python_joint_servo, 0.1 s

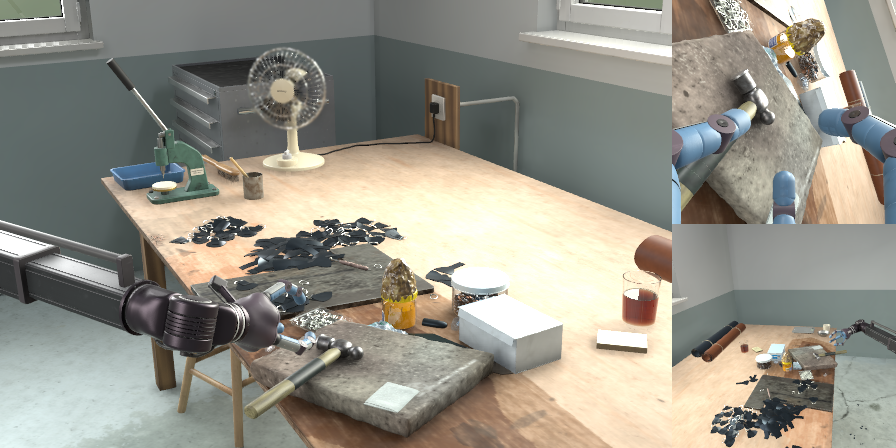R joints 61 231 222 69 -91 -31, 676 -669 906, 81 47 -36, 59 -66 47, 56, tips 0 -35 146, 31 18 147, -31 18 147. Torso joints 514. Camera 206 -1915 1520, 38 87 -32, 91 -41 -3
arm.servo_j([1.072, 0.231, 0.222, 1.204, -1.596, -0.535])
arm.gripper.move(0.056)
arm.move_thumb(0.000, -0.035, 0.146)
arm.move_index(0.031, 0.018, 0.147)
arm.move_middle(-0.031, 0.018, 0.147)
torso.move(0.514)

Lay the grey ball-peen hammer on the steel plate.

arm.servo_j([1.072, 0.231, 0.222, 1.206, -1.597, -0.535])
arm.gripper.move(0.055)
arm.move_thumb(0.000, -0.036, 0.146)
arm.move_index(0.031, 0.018, 0.146)
arm.move_middle(-0.031, 0.018, 0.146)
torso.move(0.486)
